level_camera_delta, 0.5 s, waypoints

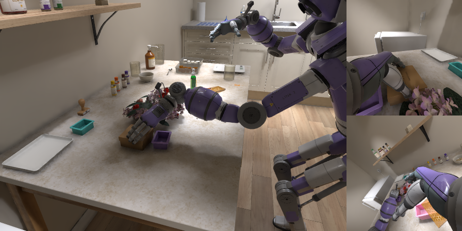R 230 182 1109, -23 34 -91, -96 4 26, 96, tips 15 -12 123, 21 106 124, 4 106 125, -13 107 122. L -151 482 782, -62 78 7, 33 18 93, 90, tips 16 6 125, 21 -94 127, 4 -105 125, -13 -105 122. Camera 526, -1 47 88, 100 2 0

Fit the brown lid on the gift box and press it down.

R500500500 L500510500500500500485t498485503i499501500m501510501r501505501
